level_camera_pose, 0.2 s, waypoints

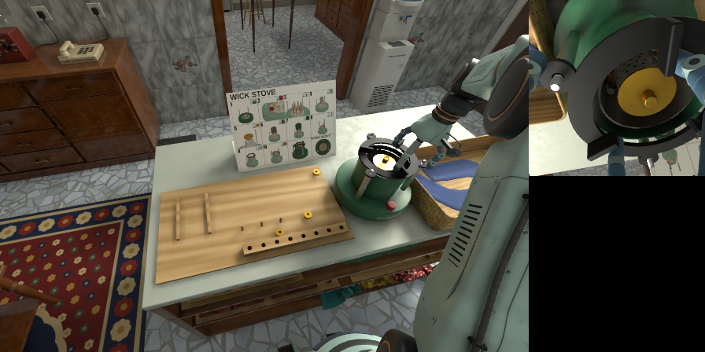R 433 510 504, -14 99 4, -92 -15 35, 112, tips 0 -71 147, 54 25 150, -54 30 150. Base. Head -12 50. Camera 1534, 0 77 64, 100 0 0
R608628376486599504408485535112t500500500i500500500m500500500 B500500500 E500500

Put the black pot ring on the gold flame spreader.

R608627376484599504408483534118t500496500i504502501m496502501 B500499500 E496499
